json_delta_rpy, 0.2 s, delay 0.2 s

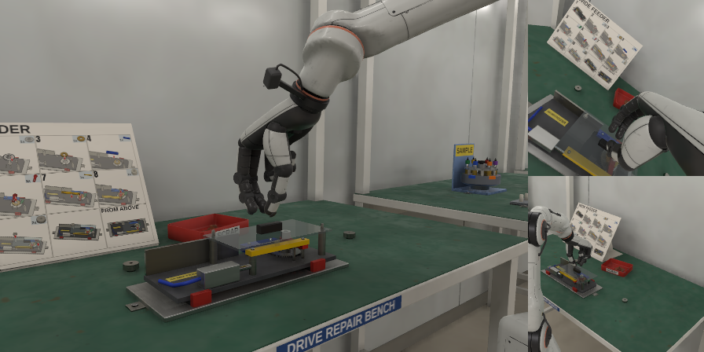R 415 478 121, 0 1 -100, 94 35 0, 14, tips 22 51 174, 33 88 176, 9 84 176, -14 58 90, -30 56 82. Camera -282 726 259, 94 -33 -12, -33 -94 0

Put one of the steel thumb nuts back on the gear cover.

{"arm": {"position": {"x": 17.0, "y": 40.8, "z": 0.8}, "rotation": {"roll": -0.2, "pitch": 0.0, "yaw": 7.3}, "grip": 0.19, "thumb": {"thumb_x": -0.1, "thumb_y": -4.0, "thumb_z": 0.2}, "index": {"index_x": 0.1, "index_y": -1.6, "index_z": 0.1}, "middle": {"middle_x": 0.0, "middle_y": 2.7, "middle_z": 0.8}, "ring": {"ring_x": 0.1, "ring_y": -0.3, "ring_z": 1.2}, "little": {"little_x": -0.1, "little_y": -0.3, "little_z": 1.1}}}
